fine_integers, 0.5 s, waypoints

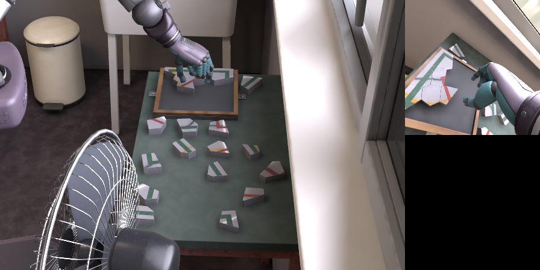R 592 116 77, 3 1 -100, 94 -34 3, 32, tips 15 14 124, 15 79 125, 7 44 74, -10 41 66, -22 39 60. Base. Camera 235 -1382 1052, 20 77 -60, 97 -24 1
59219,11633,7726,25592,18062,557,3213,1515,1429,12403,1533,7909,12530,656,4376,7386,-972,4076,6580,-2155,3918,5965,0,0,0

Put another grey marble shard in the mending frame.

65254,-8059,7685,29472,11764,2773,3241,1520,1418,12403,1537,7847,12529,658,4377,7397,-973,3984,6628,-2134,3921,5971,-9,0,0
